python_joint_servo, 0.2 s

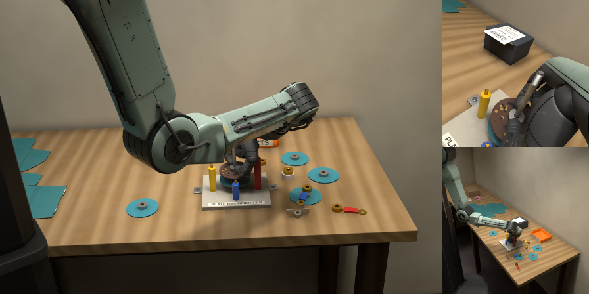R joints -9 7 82 44 -91 -66, 437 215 906, -30 11 -95, 16 99 6, 6, tips 22 37 129, 24 72 131, 8 52 77, -14 50 70. Torso joints 840. Base. Camera -135 -673 1528, 46 76 -47, 84 -54 -5
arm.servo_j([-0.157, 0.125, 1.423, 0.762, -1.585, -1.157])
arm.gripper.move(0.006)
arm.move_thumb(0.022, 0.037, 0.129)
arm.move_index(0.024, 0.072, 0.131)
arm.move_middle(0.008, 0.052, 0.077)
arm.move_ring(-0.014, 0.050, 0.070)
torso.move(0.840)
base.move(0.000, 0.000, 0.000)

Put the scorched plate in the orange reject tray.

arm.servo_j([-0.156, 0.119, 1.526, 0.766, -1.657, -1.089])
arm.gripper.move(0.000)
arm.move_thumb(0.023, 0.048, 0.124)
arm.move_index(0.026, 0.061, 0.125)
arm.move_middle(0.008, 0.053, 0.076)
arm.move_ring(-0.014, 0.051, 0.068)
